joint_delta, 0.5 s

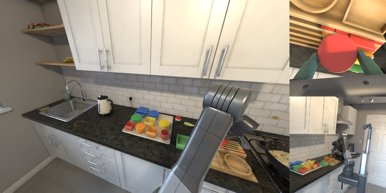R joints 38 40 72 23 52 111, 553 -369 146, 43 6 -90, -31 95 -9, 77. Torso joints 524. Base. Camera -79 23 691, 88 25 -40, 27 -96 0

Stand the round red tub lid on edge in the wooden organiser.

R612565475770393410493 B500500500
